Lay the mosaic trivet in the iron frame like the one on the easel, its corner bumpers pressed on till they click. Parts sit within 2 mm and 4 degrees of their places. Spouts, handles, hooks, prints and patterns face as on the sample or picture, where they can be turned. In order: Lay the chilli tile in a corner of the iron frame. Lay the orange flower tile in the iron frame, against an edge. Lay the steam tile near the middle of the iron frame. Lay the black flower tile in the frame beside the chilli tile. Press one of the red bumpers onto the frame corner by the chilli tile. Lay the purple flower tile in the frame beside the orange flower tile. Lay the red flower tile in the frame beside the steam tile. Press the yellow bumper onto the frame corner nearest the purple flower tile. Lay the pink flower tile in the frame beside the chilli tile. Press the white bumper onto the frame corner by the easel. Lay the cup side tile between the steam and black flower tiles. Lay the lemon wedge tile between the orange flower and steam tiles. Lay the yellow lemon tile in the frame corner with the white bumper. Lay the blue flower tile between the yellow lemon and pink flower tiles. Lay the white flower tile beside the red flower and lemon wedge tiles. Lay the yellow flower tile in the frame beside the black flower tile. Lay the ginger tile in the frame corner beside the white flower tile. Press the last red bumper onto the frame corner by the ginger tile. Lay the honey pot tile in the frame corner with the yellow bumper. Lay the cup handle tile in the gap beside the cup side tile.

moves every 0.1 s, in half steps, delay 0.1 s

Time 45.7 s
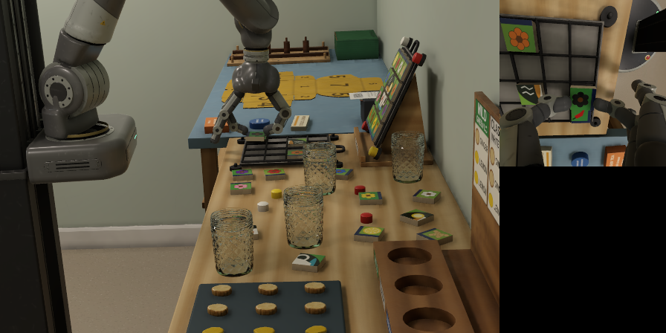C517 R497631733494600500400494507035t500469659i530595677m500528660r470595676e446500680

hold
hold
hold
R500500500
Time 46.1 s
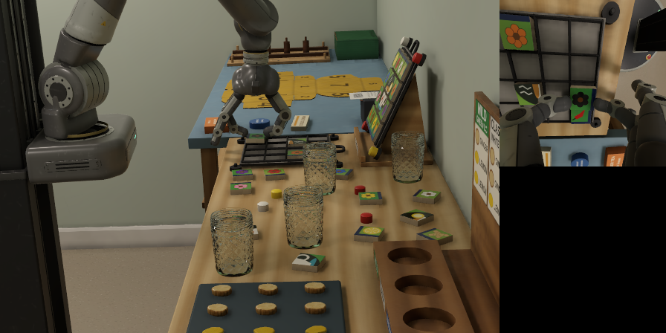C517 R497631733494600501400494507035t500469659i530595676m500528660r470595676e446500680

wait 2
R499508503499498498500
R498516505499496498500
R497520503499496498500
R498518501
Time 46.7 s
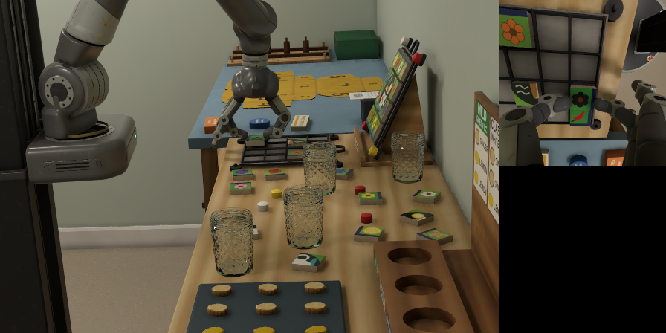C517 R497634734496600500400496504035t500469659i530595677m500528660r470595676e447500681

R498512501
hold
hold
hold
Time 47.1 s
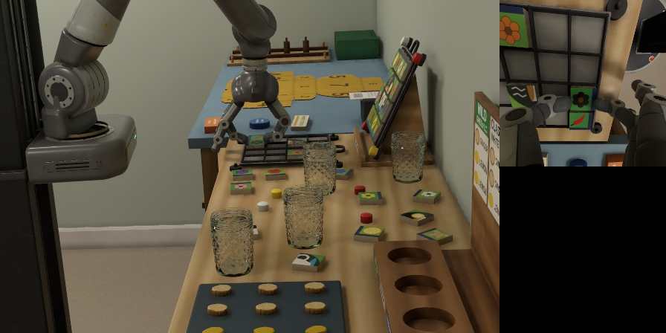C517 R497635734496600500400496505035t500470658i530595677m500528660r470595676e448501681

Rt500506498m500490497
Rt500500499m500499500
Rt500498500m500502500
Rt500497500m500503500
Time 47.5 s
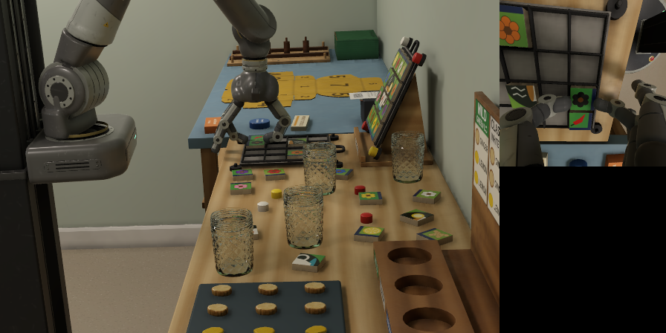C517 R497636734496600500400496505036t500469658i530595677m500528660r470595676e448501681

R500500500t500496500m500505500
Rt500495500i500509496m500505500r500508496
Ri500517491r500517491
Ri500518489r500519489
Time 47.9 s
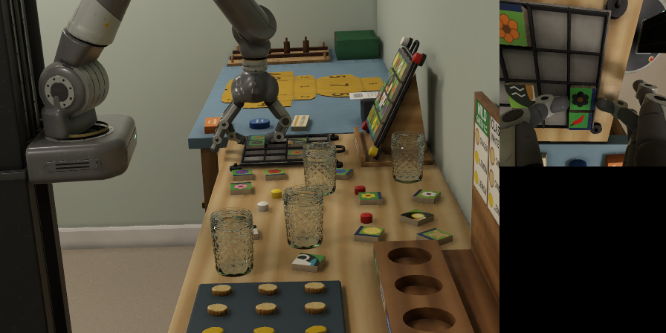C517 R497636734496600500400496504046t500464658i530607671m500534661r470608670e449501681

Ri500515490r500515490
Ri500514490r500510492
Ri500510492r500508493
Ri500506495r500507494
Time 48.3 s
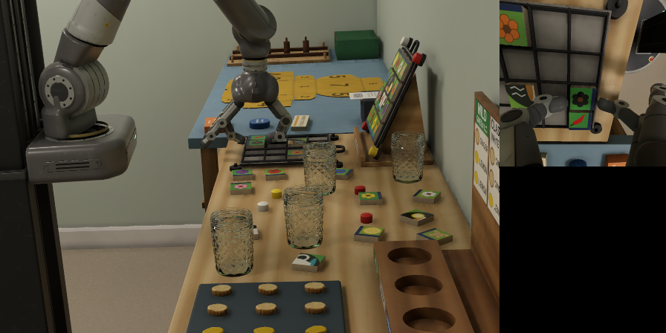C517 R497636734496600500400496504047t500464658i530621660m500534661r470620661e448501681

R500492500i500504496
R500476500
R504452489500506500500
R509428472500514500500
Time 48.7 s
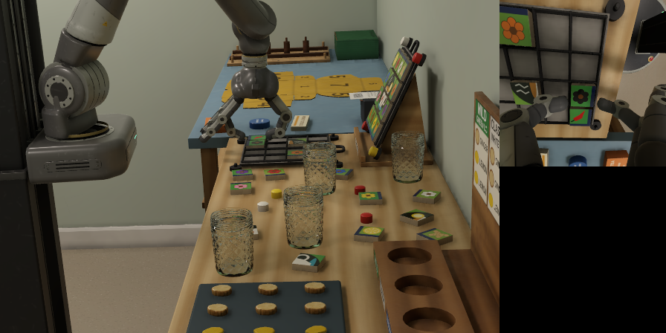C517 R497630733496600500400496506047t500464658i530622660m500535661r470625657e444499681

R519420450500526500500i500504496
R530428428500540500500
R537444411500548500500
R541458399497552499500
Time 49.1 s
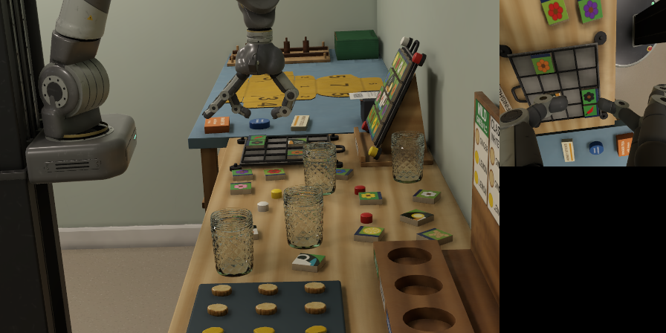C517 R504613716497600501407497537047t500464658i530622660m500535661r470625657e430493680

R541470395497556499500
R541478395498558501500
R543482394500556500500
R543488394499556498500
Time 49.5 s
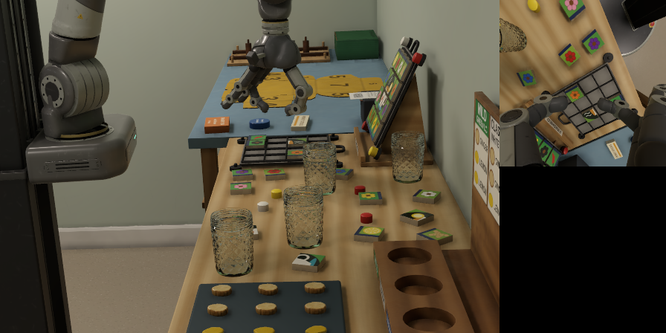C517 R513609696498600502428497569047t500464658i530622660m500535661r470625657e429493677

R543492394497558499500
R543496394497558499500
R544498391499556498500
R542500392499556498500
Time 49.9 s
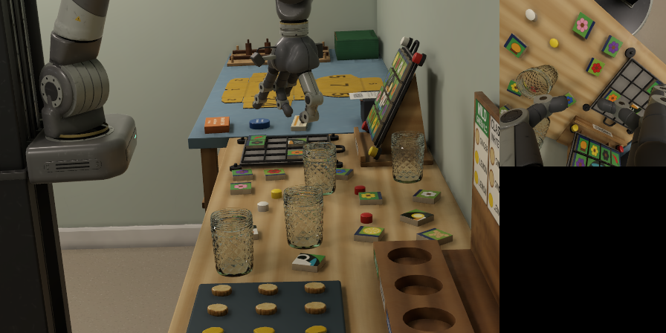C517 R522608672499600503465497593047t500464658i530622660m500535661r470625657e434496670

R542502392499558498500
R543504394499556498500
R543508394500556500500
R541512395500556500500e538534453
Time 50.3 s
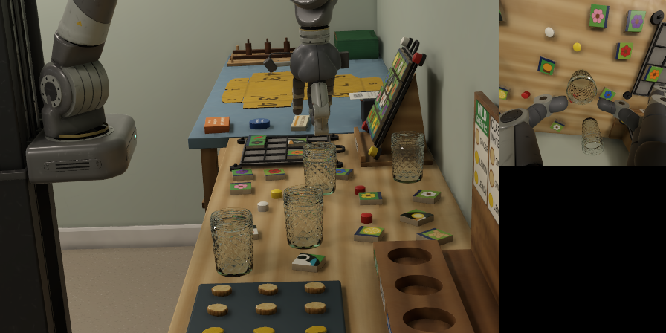C517 R532608648500600503508497600047t500464658i530622660m500535661r470625657e442501661

R543516394499556498500
R541520395499556498500
R541530399501554497500
R541542403502552499500
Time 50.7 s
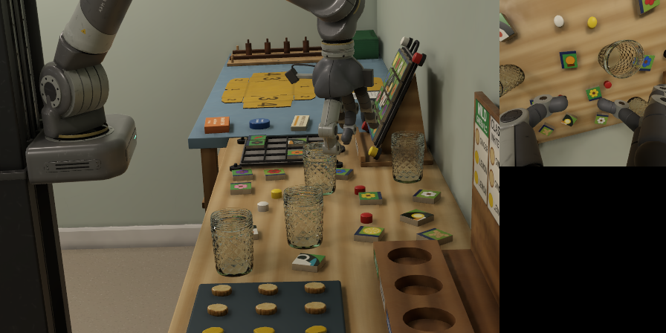C517 R541613625502600504549496587047t500464658i530622660m500535661r470625657e451511651

R536556412500546500500
R529570432499536498500
R518568457499524498500
R509552481499510498500
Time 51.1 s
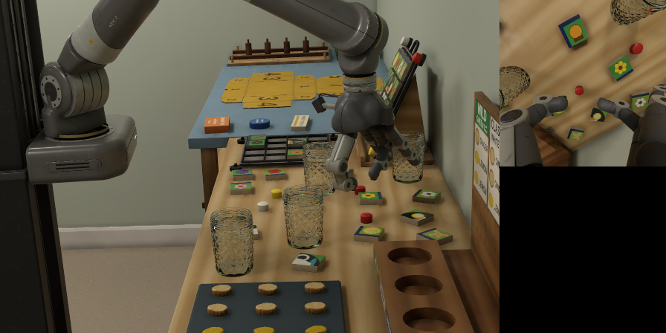C517 R547627609502600504572496569047t500464658i530622660m500535661r470625657e461523643

R505532496498502496500
hold
hold
hold
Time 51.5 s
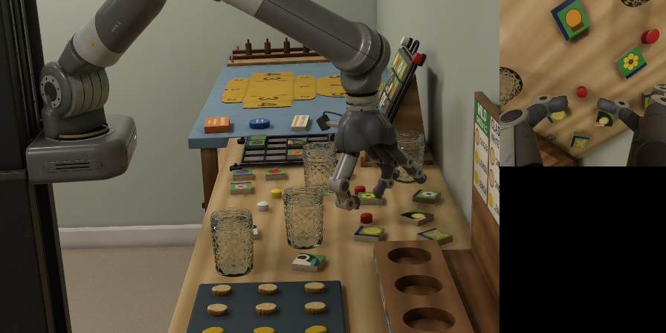C517 R547631609504600503573495568047t500464658i530622660m500535661r470625657e461524642

hold
hold
R498504501500506500500t500504500i500503497m500495499
R500512500500512500500
R500522500500516500500m500495500
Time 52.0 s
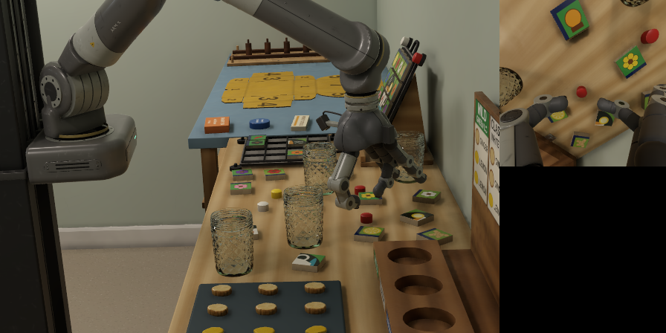C517 R547632609504600503575495566044t500465658i530621660m500532660r470625657e461524643

R500530500500514500500t500506500m500495500
R500530500500508500500t500506498i500502498m500492497r500499501
R500524500t500503500i500504496m500498500r500500499
R500514500t500504498i500503497m500493497r500499501
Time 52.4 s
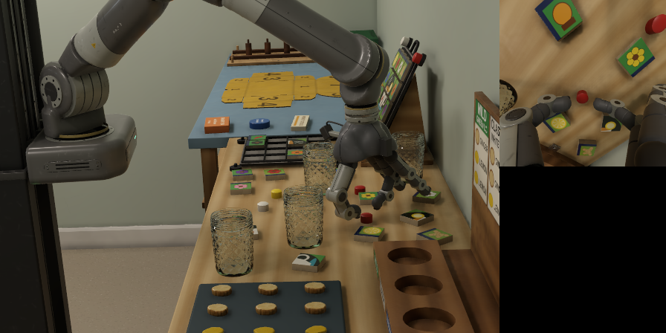C517 R547638609504600503580495560031t500471657i530620661m500525659r470624657e463526642

R500504500500500500500t500509497i500499500m500485494r500496503
Rt500500501i500503497m500502502r500504497
Ri500506494m500508504r500503497
Rt500501502m500504504
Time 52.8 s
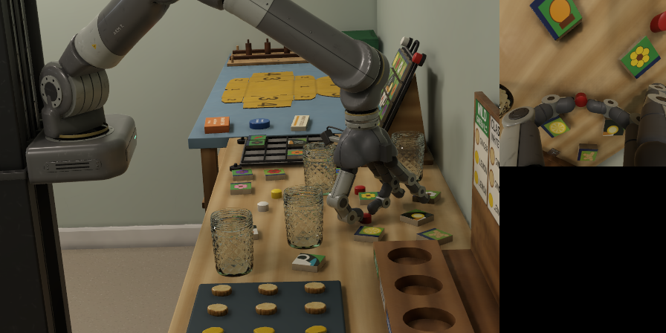C517 R547639609504600503580495559022t500475657i530617664m500520658r470623659e463526642

Rt500505501m500501501
Rt500507500
Rt500506500m500501500
hold
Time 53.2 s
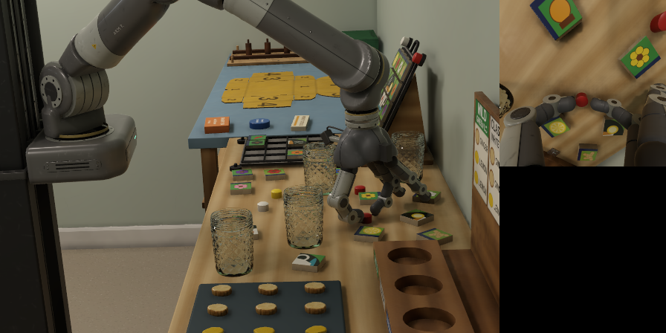C517 R547639609504600503580495560021t500478658i530619662m500523660r470624657e463526642

Rt500503500
Rt500503500
hold
Rt500503500
Rt500503500
Rt500503499
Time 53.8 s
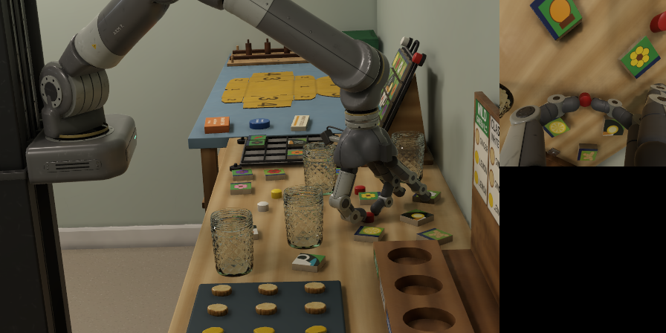C517 R547639609504600503580495560017t500484659i530619662m500524660r470624657e463526642

Rt500500498m500496498
Rt500500498i500504497m500494498r500496503
Ri500502498r500494505
Rt500501499i500501499r500494505
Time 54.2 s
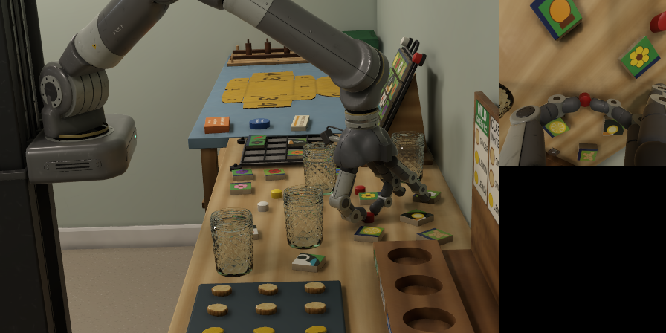C517 R547639609504600503580495560015t500483657i530620661m500521659r470621660e463526642

Rt500502499i500499501r500495504
Rt500503499i500495504m500496499r500495504
Ri500496503m500495498r500495504
Rt500504498m500494498r500495504
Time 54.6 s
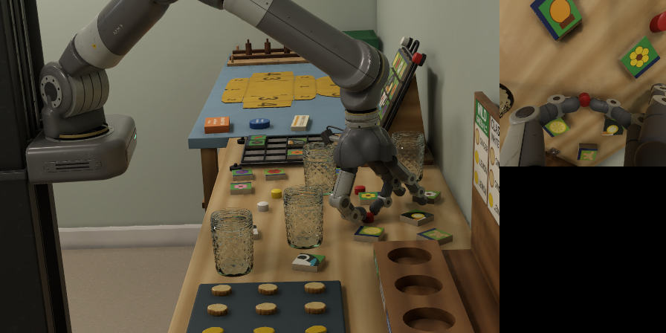C517 R547639609504600503580495560014t500483657i530617664m500521659r470615665e463526642

Ri500497502r500495503
R500498500t500505498i500495504m500493497
R500484500i500494504m500492497r500496502
R499464503t500506497m500491496r500497502
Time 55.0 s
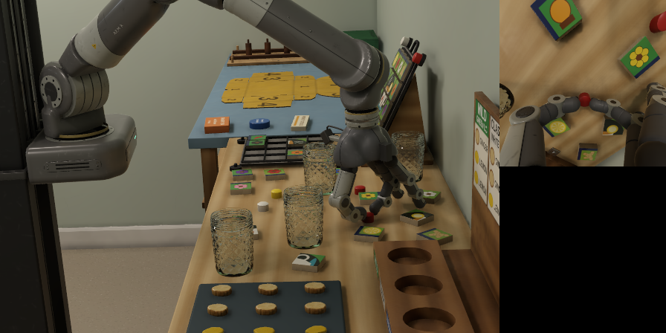C517 R547638609504600503580495560014t500484658i530612667m500521659r470609669e463526642

R496434511m500490496r500496502
R491410519t500507496i500496502m500489495r500496502
R486404537500502500500i500494503m500488495r500496502
R479414557501504502500t500508496i500494504m500487494r500497502
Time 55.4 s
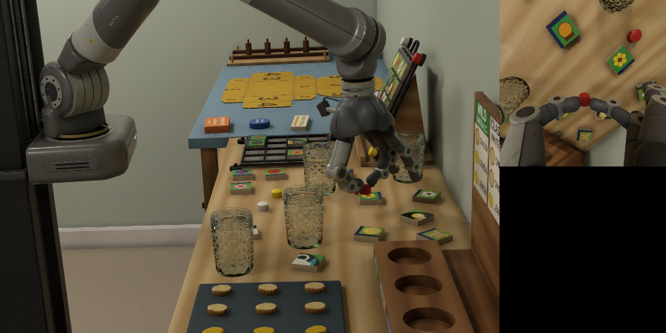C517 R545620613505600503580495559014t500484658i530606670m500521660r470604671e457517648

R470432576501506502500i500495503r500497502
R464450588501506502500t500509495i500495503m500486493r500496502
R461466596501506502500t500510494m500485492r500496502
R461480600501506502500i500496502m500484492r500496502
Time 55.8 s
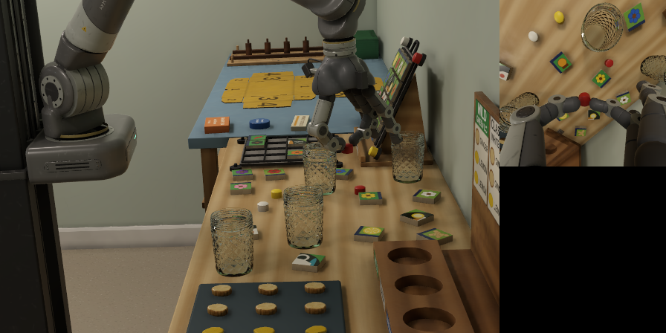C517 R538608631504600503583495555014t500484658i530601674m500521660r470600673e447505659

R459492601501506502500
R460498603500506500500i500496502r500497502
R462500602500506500500
R460500603501506502500
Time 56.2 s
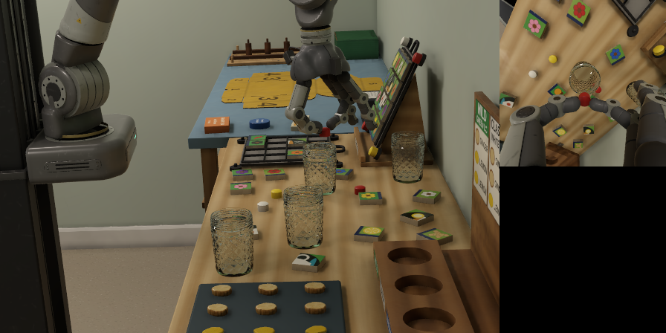C517 R529607654505600502586495551014t500484658i530597676m500521660r470597675e438498670

R459500601501506502500i500498501r500498501
R461500600
R459500601503504501500
R459500601503506501500
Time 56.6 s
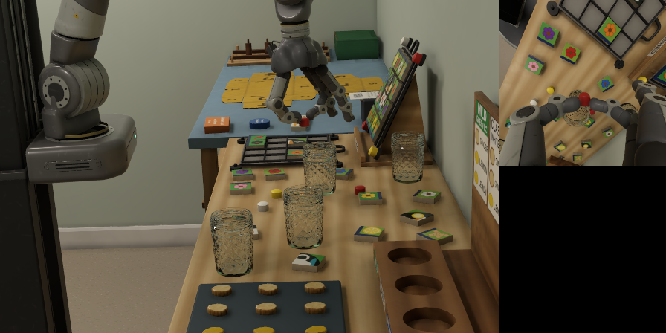C517 R520608676504600502588495548014t500484658i530595676m500521660r470595676e430493679

R459500601500506500500
R462500602500506500500
R460502603501506502500
R459504601501506502500
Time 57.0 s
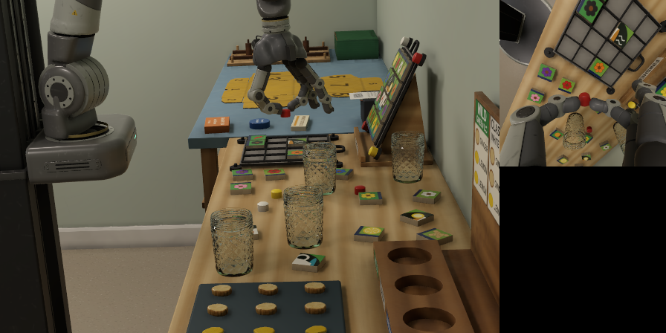C517 R511608699504600501590495544014t500484658i530595676m500521660r470595676e423491686

R461506600502506499500
R461508600502506499500
R460512598501506502500
R460516598501506502500
